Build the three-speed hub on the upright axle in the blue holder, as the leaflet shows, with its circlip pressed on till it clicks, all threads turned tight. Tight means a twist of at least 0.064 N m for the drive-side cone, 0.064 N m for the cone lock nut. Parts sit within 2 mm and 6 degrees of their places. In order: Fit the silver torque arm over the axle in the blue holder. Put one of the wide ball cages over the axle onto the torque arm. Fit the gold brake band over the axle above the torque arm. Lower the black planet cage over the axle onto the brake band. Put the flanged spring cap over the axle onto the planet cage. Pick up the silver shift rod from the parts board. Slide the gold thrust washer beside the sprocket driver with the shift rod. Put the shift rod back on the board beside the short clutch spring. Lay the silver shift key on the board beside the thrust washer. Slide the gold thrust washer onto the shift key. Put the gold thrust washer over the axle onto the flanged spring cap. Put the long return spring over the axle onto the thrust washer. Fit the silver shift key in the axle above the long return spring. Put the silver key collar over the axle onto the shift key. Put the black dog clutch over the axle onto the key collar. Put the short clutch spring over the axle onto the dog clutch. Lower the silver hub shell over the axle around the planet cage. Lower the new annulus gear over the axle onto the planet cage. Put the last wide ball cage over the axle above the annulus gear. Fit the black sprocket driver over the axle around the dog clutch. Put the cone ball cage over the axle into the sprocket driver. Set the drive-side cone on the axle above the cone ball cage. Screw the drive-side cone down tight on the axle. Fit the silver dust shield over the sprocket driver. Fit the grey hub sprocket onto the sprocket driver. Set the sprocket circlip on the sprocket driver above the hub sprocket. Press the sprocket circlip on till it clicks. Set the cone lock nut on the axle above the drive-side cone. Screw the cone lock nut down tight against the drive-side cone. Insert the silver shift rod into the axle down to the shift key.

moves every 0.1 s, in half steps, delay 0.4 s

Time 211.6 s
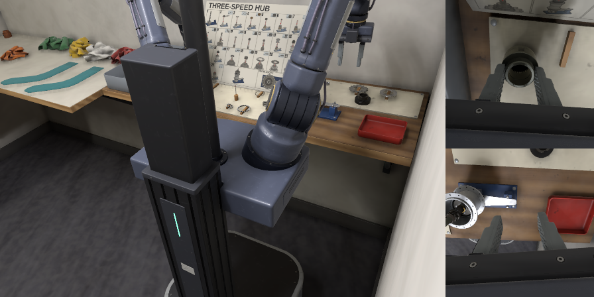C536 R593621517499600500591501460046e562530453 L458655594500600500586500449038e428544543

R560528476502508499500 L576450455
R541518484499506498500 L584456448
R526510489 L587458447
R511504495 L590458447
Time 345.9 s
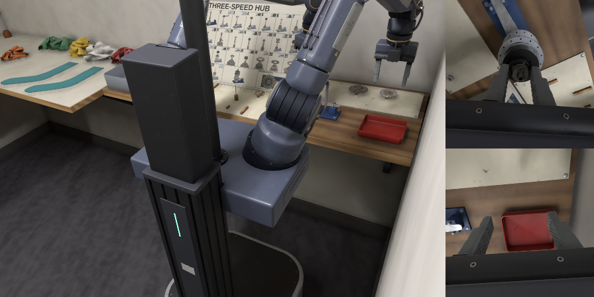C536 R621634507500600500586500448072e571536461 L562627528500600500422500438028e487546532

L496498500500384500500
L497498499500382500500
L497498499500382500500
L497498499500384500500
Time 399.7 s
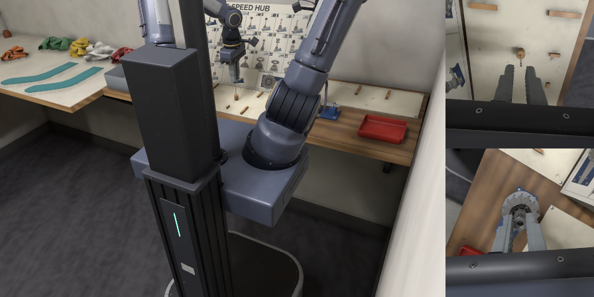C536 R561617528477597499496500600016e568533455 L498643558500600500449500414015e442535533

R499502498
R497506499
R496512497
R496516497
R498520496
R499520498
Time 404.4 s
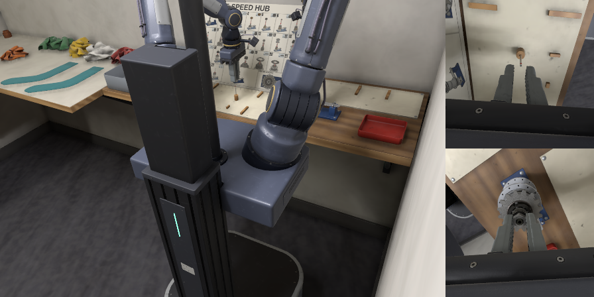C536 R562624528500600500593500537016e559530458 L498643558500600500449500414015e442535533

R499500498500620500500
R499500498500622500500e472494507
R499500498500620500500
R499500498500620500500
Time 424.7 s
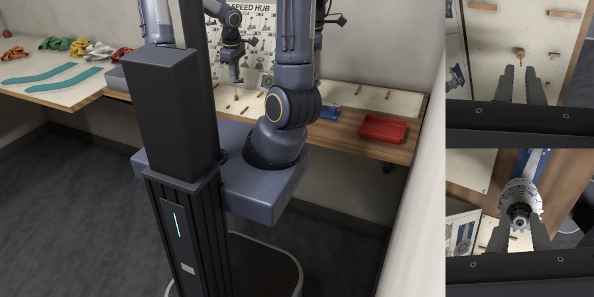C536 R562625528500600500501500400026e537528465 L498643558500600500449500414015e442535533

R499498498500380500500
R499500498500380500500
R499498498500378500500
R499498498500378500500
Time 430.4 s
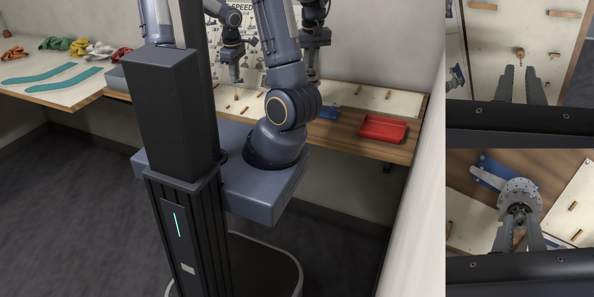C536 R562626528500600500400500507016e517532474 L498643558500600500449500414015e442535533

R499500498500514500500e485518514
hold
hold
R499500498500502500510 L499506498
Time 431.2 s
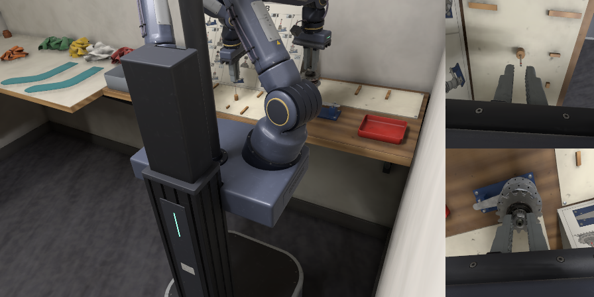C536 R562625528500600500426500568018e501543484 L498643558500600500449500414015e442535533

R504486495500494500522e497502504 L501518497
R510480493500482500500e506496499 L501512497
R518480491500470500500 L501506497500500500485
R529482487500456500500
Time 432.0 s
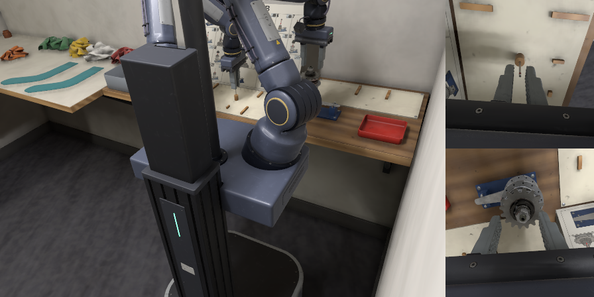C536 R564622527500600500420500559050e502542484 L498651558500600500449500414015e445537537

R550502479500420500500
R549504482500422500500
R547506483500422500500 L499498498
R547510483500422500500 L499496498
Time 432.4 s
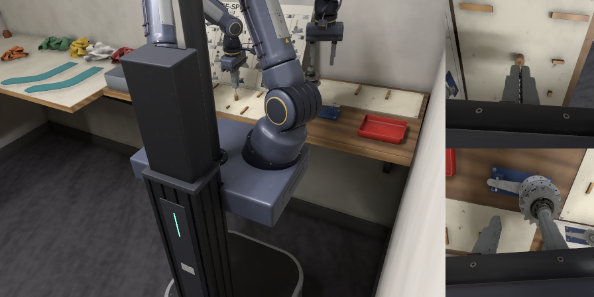C536 R572620525500600500402500518050e513536480 L498651558500600500449500414002e445537537

R546514481502420499500 L499490498
R546514481502422499500 L499480498
R546514481500424500500 L501468497
R547514483500424500500 L501450497
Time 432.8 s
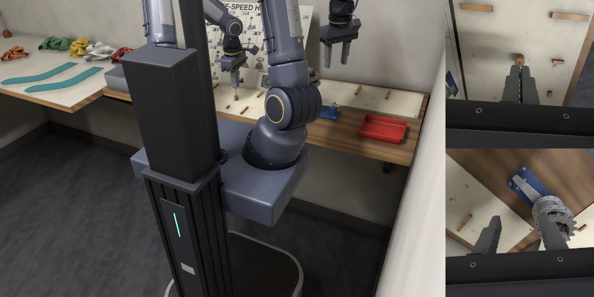C536 R582621521500600500407500464050e526532476 L498651558500600500449500414002e445537537

R549516482500420500500 L504432498
R546516481500420500500 L513422491
R546516481500422500500 L526422485
R547516483502424499500 L545426477
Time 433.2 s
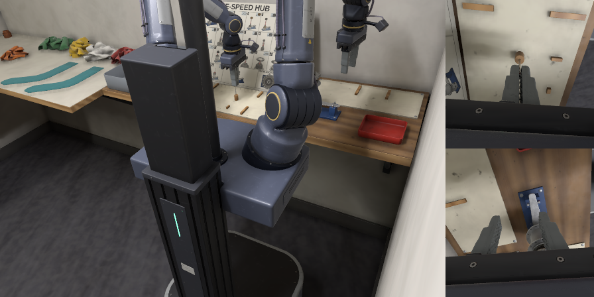C536 R592624518500600500440500420050e539530472 L498647558500600500449500414002e444536535

R549516482502422499500 L563432470
R546514481500422500500e539512498 L579444462
R547514483500422500500e538512501 L590454456
R545516484500422500500e538514499 L595458454
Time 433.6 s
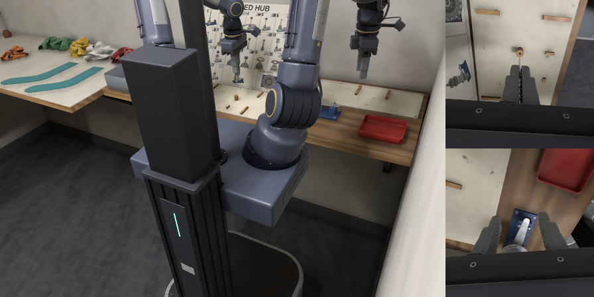C536 R601628514500600500492500400050e550531470 L500632557500600500449500414002e439533529

R543516483502428499500 L597460453
R537512484499436498500 L599458452
R529508487499448498500 L597458453
R519506493500464500500 L595458454
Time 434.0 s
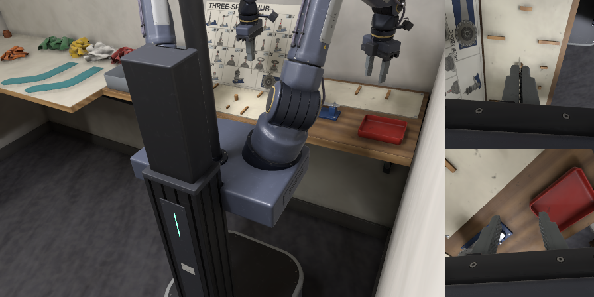C536 R613632511499600500551500414050e561534468 L518619549500600500449500414002e449533530

R511504495502478499500 L594460455
R505500497502488499500 L590468456
L580478459
L562488468
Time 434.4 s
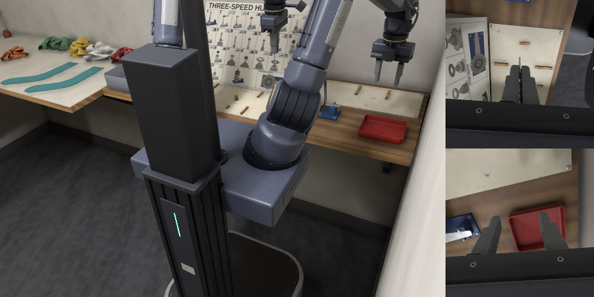C536 R620635508500600500582500443050e566536467 L538611539500600500449500414002e464535530

L545496477
L526504489
L512508494
hold
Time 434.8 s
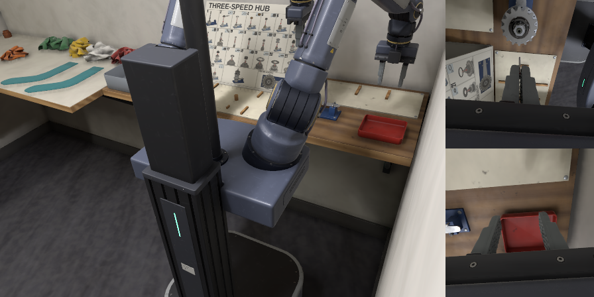C536 R622635508500600501586500449050e567536467 L555605532500600500449500414002e477539528

L499502498
hold
hold
hold
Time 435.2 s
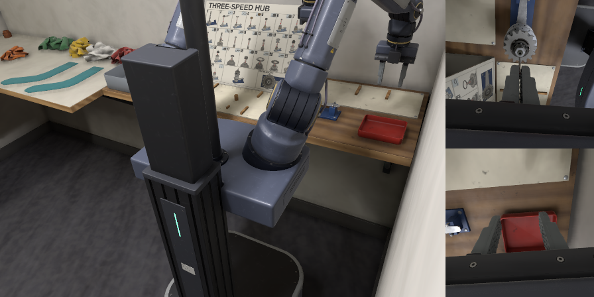C536 R622635508500600501586500449050e567536467 L562606529500600500449500414002e483541527

L496498500
R496498500 L494498501
hold
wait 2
L496502497
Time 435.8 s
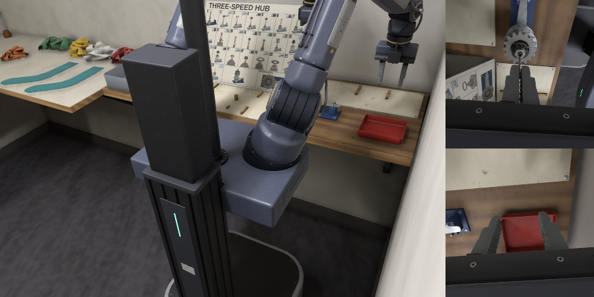C536 R621635508500600501586500449050e567536467 L562606529500600500449500414002e483541527

L496506497
L499512498
L499516498
L497514499
L497508499
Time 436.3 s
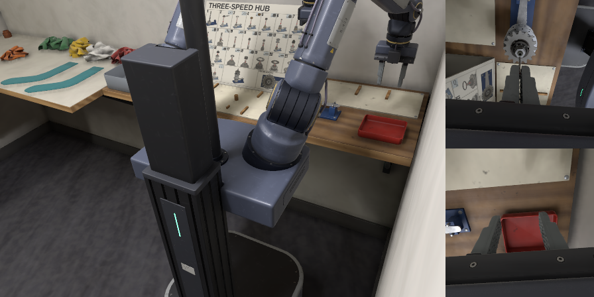C536 R621635508500600501586500449050e567536467 L562607529500600500449500414002e483541527

hold
L497500499
hold
hold
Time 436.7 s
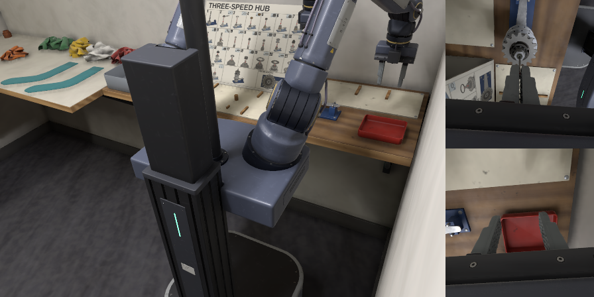C536 R621635508500600501586500449050e567536467 L562610528500600500449500414002e484542527

L497504499
L497512499
L497524499
L497532499
L497536499
L496536500
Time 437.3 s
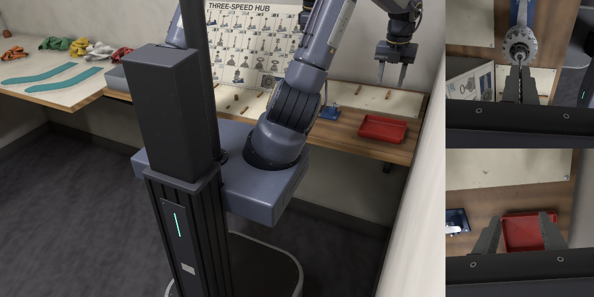C536 R621635508500600501586500449050e567536467 L562610528500600500449500414002e484542527

L497530499
L497522499
L497512499
L497506499
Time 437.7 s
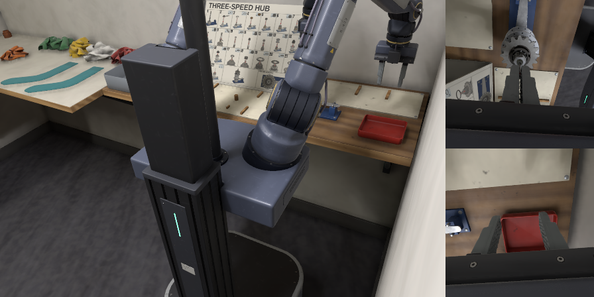C536 R621635508500600501586500449050e567536467 L562617528500600500449500414002e485543528

hold
hold
hold
L497500499499500498512
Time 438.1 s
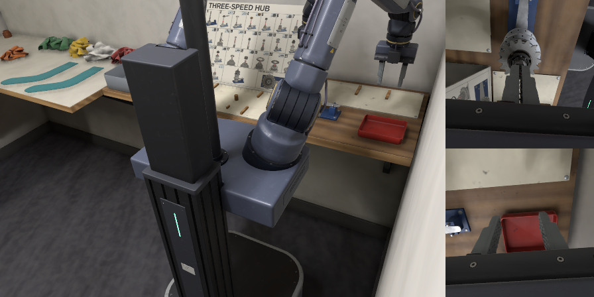C536 R621635508500600501586500449050e567536467 L562622528500600500449500414002e486544529

hold
L497498499
hold
hold
hold
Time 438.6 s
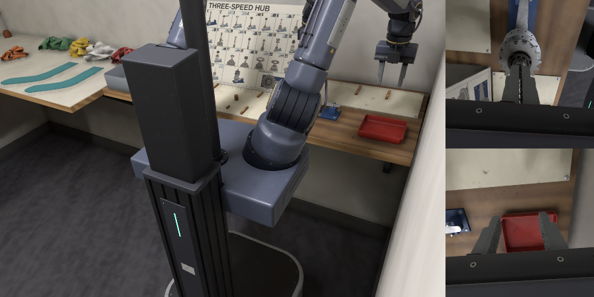C536 R621635508500600501586500449050e567536467 L562622528500600500449500414002e486544529

L496494500
L494488501
L485482501500500500536
L472478503
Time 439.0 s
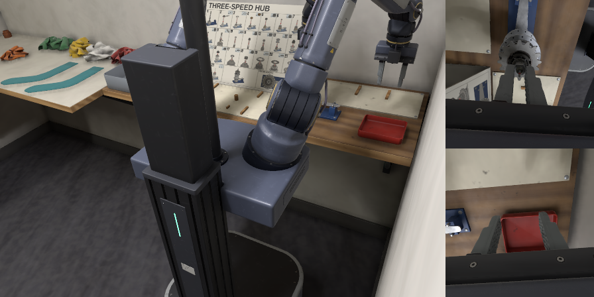C536 R621635508500600501586500449050e567536467 L562622528501600500449500414014e486544529

L454476506
L435476509
L420478511
L410482512
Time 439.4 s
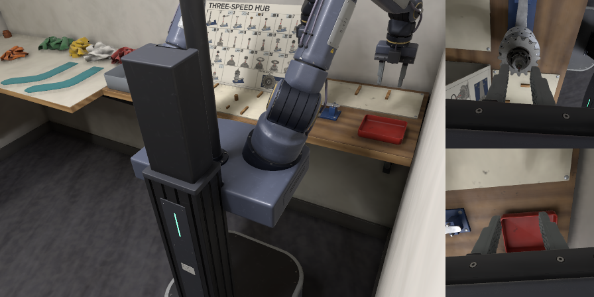C536 R621635508500600501586500449050e567536467 L560620528500600500449500414035e484543529

L402486514
L400490515
L412492513
L427492510
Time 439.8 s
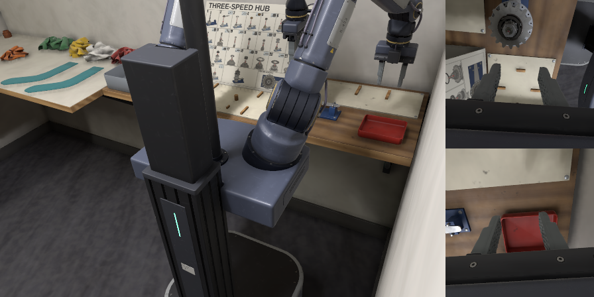C536 R621635508500600501586501449050e567536467 L547615531501600500449500414050e473538529

L445494508
L462496504
L479496502
L488498499
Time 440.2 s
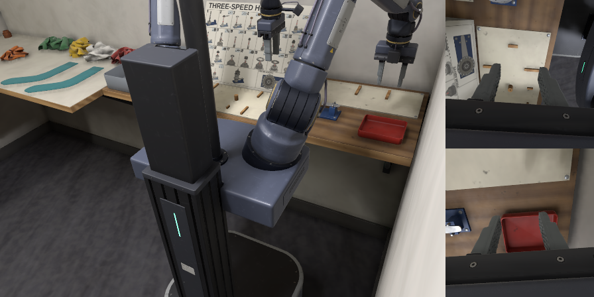C536 R621635508500600501586500449050e567536467 L529614533501600500449500414050e455532527

hold
hold
hold
hold
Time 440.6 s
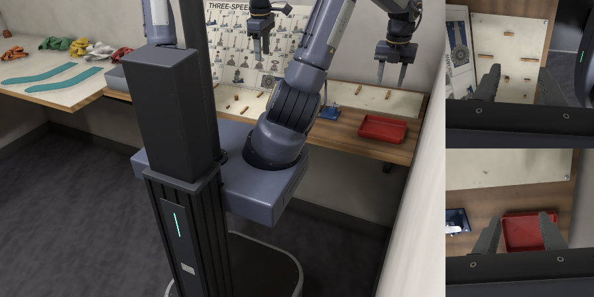C536 R621635508500600501586500449050e567536467 L522613534501600500449500414050e447531525

hold
L502498499
hold
hold
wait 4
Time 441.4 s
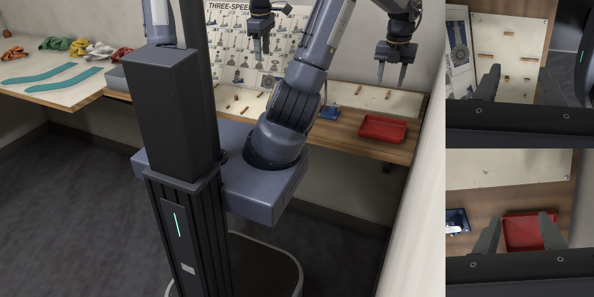C536 R621635508500600501586500449050e567536467 L522613534500600500449500414050e448531525

hold
hold
hold
hold
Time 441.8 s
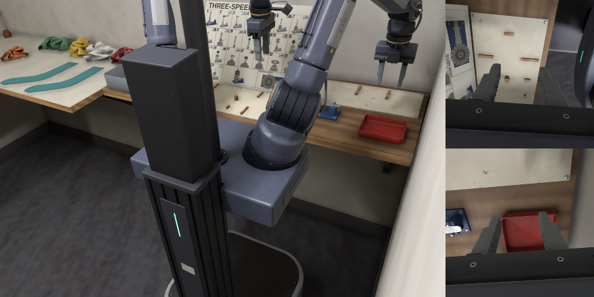C536 R621635508500600501586500449050e567536467 L522613534501600500449500414050e448531525

hold
hold
hold
hold
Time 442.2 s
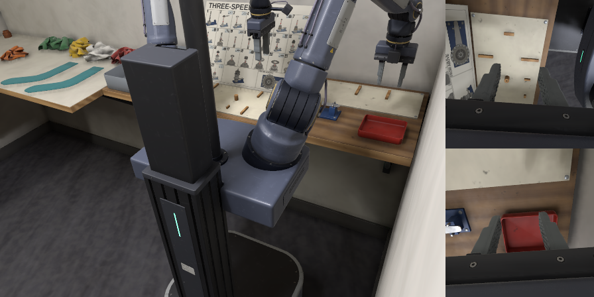C536 R621635508500600501586500449050e567536467 L522613534501600500449500414050e448531525

done
